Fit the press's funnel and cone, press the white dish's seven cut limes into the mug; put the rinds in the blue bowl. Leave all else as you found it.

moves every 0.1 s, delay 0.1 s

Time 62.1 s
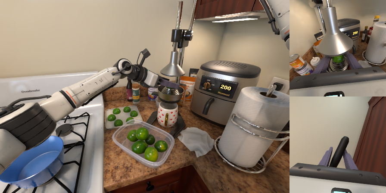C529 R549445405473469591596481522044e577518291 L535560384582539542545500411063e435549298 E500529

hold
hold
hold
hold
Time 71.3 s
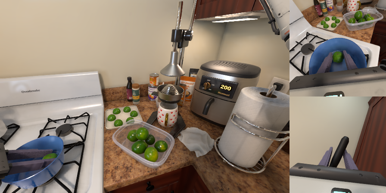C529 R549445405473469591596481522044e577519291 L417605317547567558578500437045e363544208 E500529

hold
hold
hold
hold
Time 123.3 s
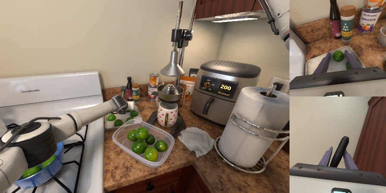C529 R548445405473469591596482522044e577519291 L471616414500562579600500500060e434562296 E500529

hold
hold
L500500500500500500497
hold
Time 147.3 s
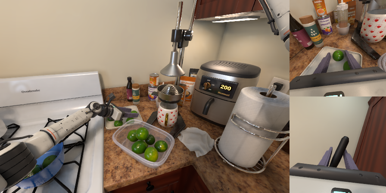C529 R548445405473469591596482522045e577519291 L484617401564550559568500426060e419573290 E500529

hold
hold
L500499500500500500497
hold
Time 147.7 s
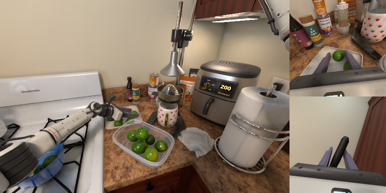C529 R548445405473469591596482523045e577519291 L484617402564550559568500427060e420573291 E500529

hold
hold
L500500500500499500497
hold
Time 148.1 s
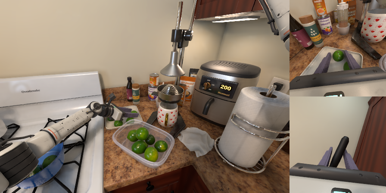C529 R548445405473469591596482523045e577519291 L484617402563550559568500427054e420573291 E500529

L500500500500500500497
hold
L501500500500500500497
hold
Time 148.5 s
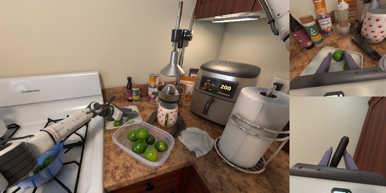C529 R548445405473469591596482523045e577519291 L484617402563550559568500427049e420573290 E500529

L500500499500500500497
hold
L500498500500501500497
L499486498
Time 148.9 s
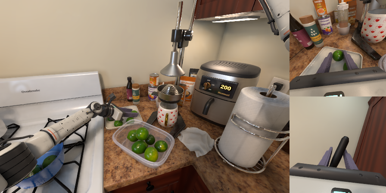C529 R548445405473469591596482523045e577519291 L484617402563550559568500427047e419573290 E500529

L499471496
L504460492501502499497
L513455487501505498500
L520456481501507498497
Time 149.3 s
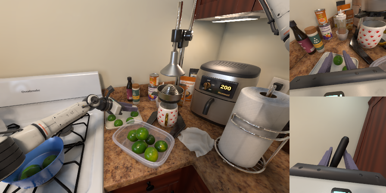C529 R548445405473469591596482523045e577519291 L485604399565549558566500425043e414568290 E500529

L524459476501507498500
L522464477501505499497
L512479486501503499500
L503494496500501499497
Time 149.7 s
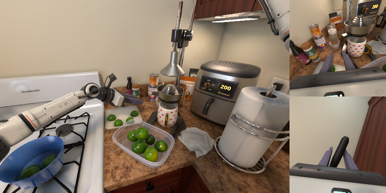C529 R548445405473469591596482523045e577519291 L494586390571547553560500420037e408561290 E500529

L500501500
L500500500500501500497
L500500500
L500501500500500500497
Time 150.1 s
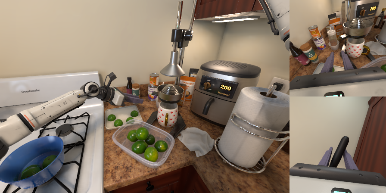C529 R548445405473469591596482522045e577519291 L494586389571546552559500419031e408561290 E500529

hold
L500500500500500500497
L500500500
L500500500500500500497
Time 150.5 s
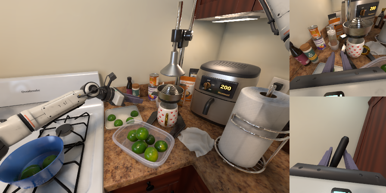C529 R548445405473469591596482522045e577519291 L495586389571546552559500419025e408561290 E500529

hold
L500500500500500500497
hold
L500500500500500500497
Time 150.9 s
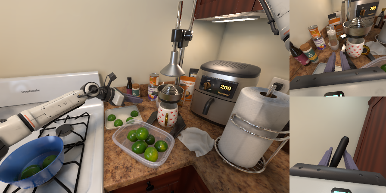C529 R548445405473469591596482523045e577519291 L495586389571546552559500420019e408561290 E500529

hold
L500500500500500500497
hold
L500500500500500500497
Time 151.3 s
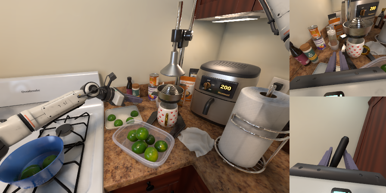C529 R548445405473469591596482523045e577519291 L495586389571546552559500420013e408561290 E500529

hold
L500500500500500500497
hold
L496505502500500500540
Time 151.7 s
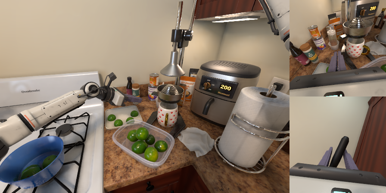C529 R548445405473469591596482523045e577519291 L495586389571546552559500420003e408561290 E500529

L487518507499499501540
L478530511499498502540
L470536511499498502540
L469538510499498501540
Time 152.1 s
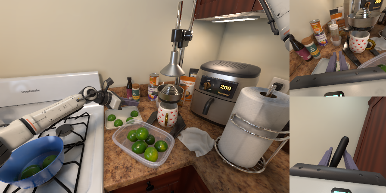C529 R548445405473469591596482523045e577519291 L488596393570548553561500420022e408564289 E500529

L476535510499498501527
L486527508
L494513504500499501500
L498503502
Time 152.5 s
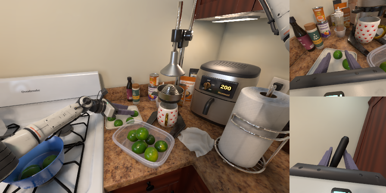C529 R548445405473469591596482522045e577519291 L478609396568550554562500422060e411570288 E500529

hold
hold
hold
L506506504
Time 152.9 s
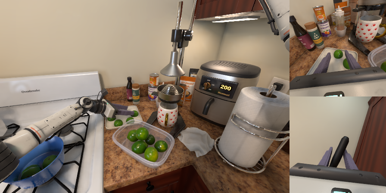C529 R548445405473469591596482522045e577519291 L478609397568550554563500422060e411571288 E500529

L511512509
L514514511
L513513511
L511511509
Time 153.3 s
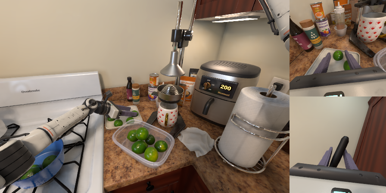C529 R548445405473469591596482522045e577519291 L483614400568550554562500422060e418572290 E500529

L508509507
L504505504
hold
hold
